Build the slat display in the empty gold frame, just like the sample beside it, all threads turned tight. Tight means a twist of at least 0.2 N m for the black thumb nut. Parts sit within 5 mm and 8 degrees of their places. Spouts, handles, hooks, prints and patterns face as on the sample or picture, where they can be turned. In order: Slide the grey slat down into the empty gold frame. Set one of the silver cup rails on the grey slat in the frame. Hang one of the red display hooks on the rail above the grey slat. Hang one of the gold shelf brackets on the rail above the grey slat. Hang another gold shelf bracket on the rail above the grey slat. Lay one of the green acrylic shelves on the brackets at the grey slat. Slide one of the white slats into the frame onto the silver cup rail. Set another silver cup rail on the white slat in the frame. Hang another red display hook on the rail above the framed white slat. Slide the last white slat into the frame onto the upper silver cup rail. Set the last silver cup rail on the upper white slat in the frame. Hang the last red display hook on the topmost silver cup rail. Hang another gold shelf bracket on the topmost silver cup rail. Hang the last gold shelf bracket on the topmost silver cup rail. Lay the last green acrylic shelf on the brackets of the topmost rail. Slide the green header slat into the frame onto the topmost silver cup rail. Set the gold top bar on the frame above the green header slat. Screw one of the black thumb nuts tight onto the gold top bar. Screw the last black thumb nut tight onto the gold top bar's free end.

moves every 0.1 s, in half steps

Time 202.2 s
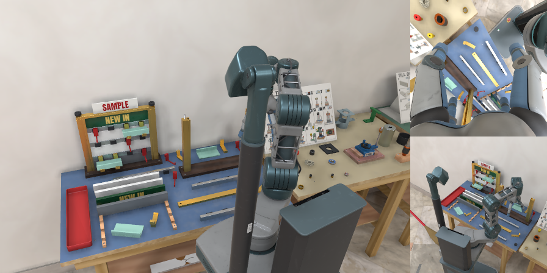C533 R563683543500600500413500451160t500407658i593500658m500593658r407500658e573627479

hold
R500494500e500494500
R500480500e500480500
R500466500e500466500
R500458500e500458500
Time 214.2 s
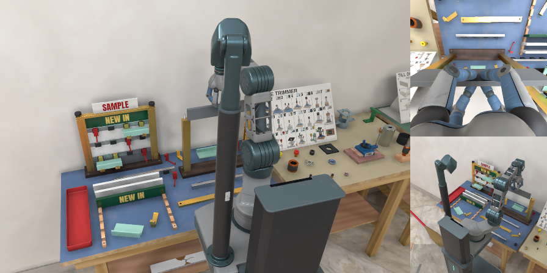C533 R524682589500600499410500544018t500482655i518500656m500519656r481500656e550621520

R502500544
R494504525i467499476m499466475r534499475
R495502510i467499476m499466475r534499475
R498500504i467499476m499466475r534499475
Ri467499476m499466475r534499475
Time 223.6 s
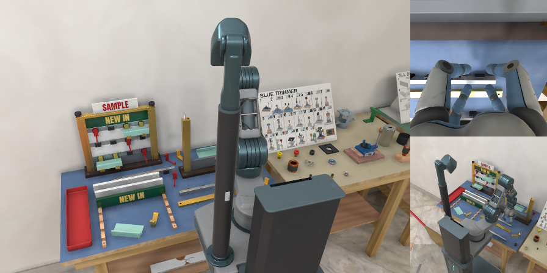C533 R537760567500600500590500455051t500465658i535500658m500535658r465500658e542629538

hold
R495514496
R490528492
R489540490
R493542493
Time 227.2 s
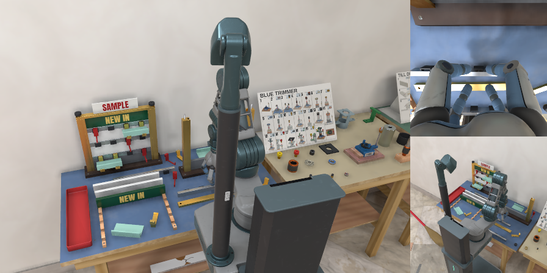C533 R521760554500600500590500455051t500465658i535500658m500536658r465500658e531626532

R500530500
R500540500500502500500
R500542500
R501534502
R501524502
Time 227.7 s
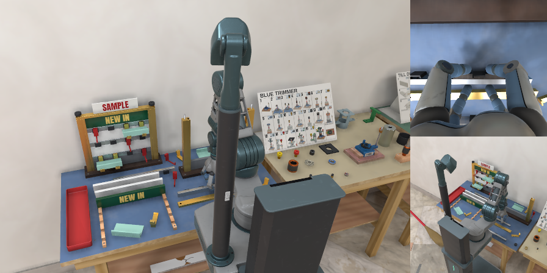C533 R521769554500600500589500455051t500465658i535500658m500536658r465500658e527633541

R502512499
hold
hold
Rt500506500i493500500m500493500r507500500
Rt500512500i487500500m500487500r513500500
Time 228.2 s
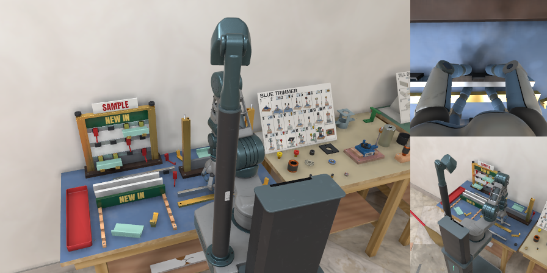C533 R521771554500600500589500455046t500468658i532500658m500533658r468500658e526634542

Rt500512500m500487500
Rt500507497i489500496m500489496r511500496
Rt500515492i476500487m500477487r524500487
Rt500523486i465500477m500465477r536500477
Rt500524487i464500477m500465478r536500477
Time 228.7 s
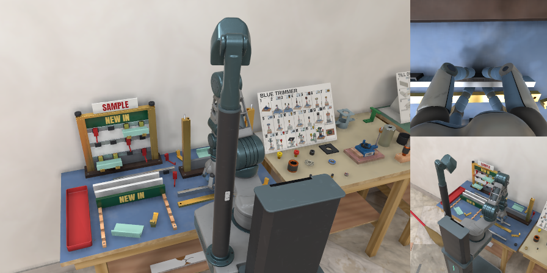C533 R521771554500600500589500455028t500476656i524500657m500523656r477500656e526634542

Rt500524486i463500475m500465477r536500476
Ri463500475m500465477
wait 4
R498496501
hold
hold
hold
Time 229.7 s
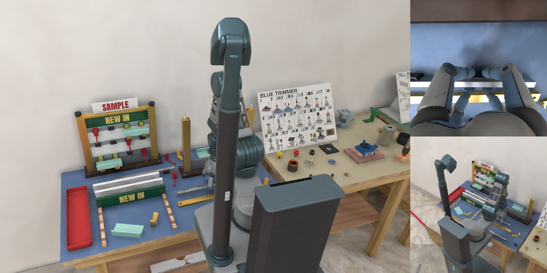C533 R521771554500600500589500455028t500476656i524500657m500523656r477500656e526634542

R503484501501496502500
R505466504501492502500
R512450511498476501500
R519436523498456501500
R528418537500436500500
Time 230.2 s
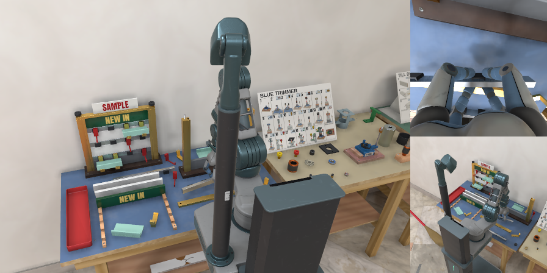C533 R524759558500600500597500477028t500476656i524500657m500523656r477500656e533627534

R534404543500424500500
R535398544500418500500
R532398544498416501500t500524487i462499474m501465477r536499476
R527402542497416499500
R519406542499416498500
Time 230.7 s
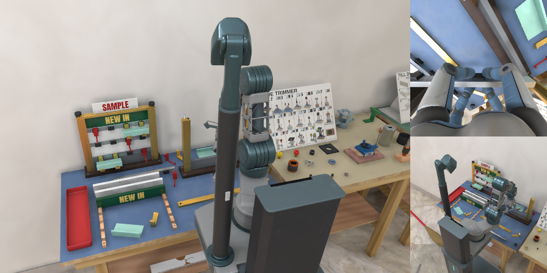C533 R532735568500600500590500544028t500476656i524500657m500523656r477500656e549620518

R511412540500416500500i462499474m501465477r536499476
R505418537498416501500i462499474m501465477r536499476
R496424535498418501500i462499474m501465477r536499476
R489430535500418500500i462499474m501465477r536499476e513502509
R480434532499416498500i462499474m501465477r536499476e506504513
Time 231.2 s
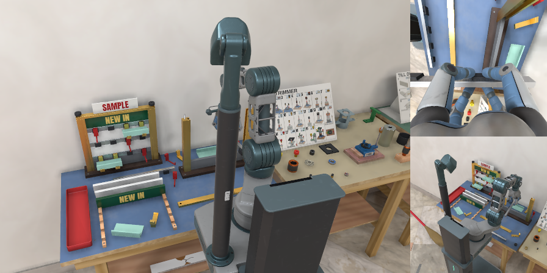C533 R532711579499600500526500597028t500476656i524500657m500523656r477500656e554619515

R476438529499416498500i462499474m501465477r536499476
R470440528500416500500i462499474m501465477r536498476
R469442526500416500500i462498474m501465477r536498476
R469444526500418500500i462498474m501465477r536498476
R467448526500418500500i462498474m501465477r536498476
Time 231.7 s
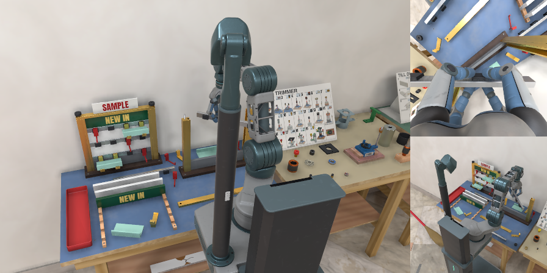C533 R524696586499600500451500587028t500476656i524500657m500523656r477500656e552621519

R465456524500422500500i462498474m501465477r536498476
R468466520499430498500i462498474m501465477r536498476
R472478515502442499500i462498474m501465477r536498476
R476488510502456499500i462498474m501465478r536498476
R483496506500470500500i462498474m501465478r536498476
